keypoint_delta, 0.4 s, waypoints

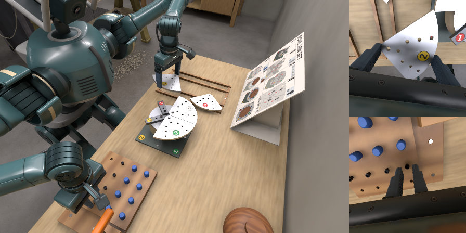R -199 561 188, -1 100 0, -41 -1 -91, 19. L -2 484 637, 0 100 0, -63 0 -78, 98. Base. Camera 617, 4 75 67, 100 -5 0

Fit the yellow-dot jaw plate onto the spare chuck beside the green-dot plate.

R500500500499501499499501499 L452477347482499534519500462 B500500500
